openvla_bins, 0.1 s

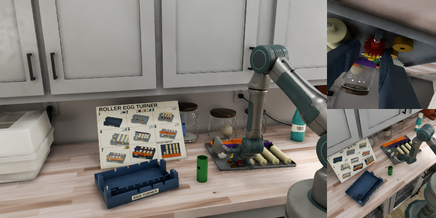R 374 263 1348, -4 42 91, -100 5 -7, 37. Base. Camera 648, -2 -96 -26

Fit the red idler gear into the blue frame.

128 128 128 128 127 128 0 128 128 128
